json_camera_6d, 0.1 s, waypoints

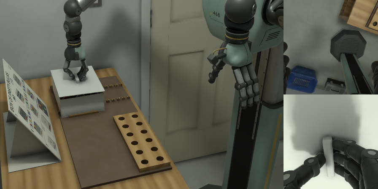R -290 -84 1836, -1 87 50, 95 -15 28, 8, tips 0 -16 144, 23 10 146, 0 10 147, -23 11 146. L 245 -15 1141, 0 86 51, -55 -42 72, 126, tips 0 76 145, 23 -74 147, 0 -74 147, -23 -74 147. Base. Camera 1014, 0 -86 -51
{"right": {"position": [-0.290, -0.084, 1.836], "rotation": [-0.315, -0.476, 0.821, 0.949, -0.151, 0.276], "gripper": 0.008, "thumb": [0.000, -0.016, 0.144], "index": [0.023, 0.010, 0.146], "middle": [0.000, 0.010, 0.147], "ring": [-0.023, 0.011, 0.146]}, "left": {"position": [0.245, -0.015, 1.141], "rotation": [-0.836, 0.279, -0.473, -0.549, -0.424, 0.721], "gripper": 0.126, "thumb": [0.000, 0.076, 0.145], "index": [0.023, -0.074, 0.147], "middle": [0.000, -0.074, 0.147], "ring": [-0.023, -0.074, 0.147]}, "base": [0.000, 0.000, 0.000]}

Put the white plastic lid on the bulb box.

{"right": {"position": [-0.295, -0.086, 1.850], "rotation": [-0.319, -0.474, 0.821, 0.948, -0.153, 0.280], "gripper": 0.000, "thumb": [0.000, 0.003, 0.136], "index": [0.023, 0.000, 0.142], "middle": [0.000, -0.003, 0.142], "ring": [-0.023, 0.001, 0.142]}, "left": {"position": [0.246, -0.014, 1.141], "rotation": [-0.836, 0.277, -0.474, -0.549, -0.427, 0.718], "gripper": 0.126, "thumb": [0.000, 0.076, 0.145], "index": [0.023, -0.074, 0.147], "middle": [0.000, -0.074, 0.147], "ring": [-0.023, -0.074, 0.147]}, "base": [0.000, 0.000, 0.000]}
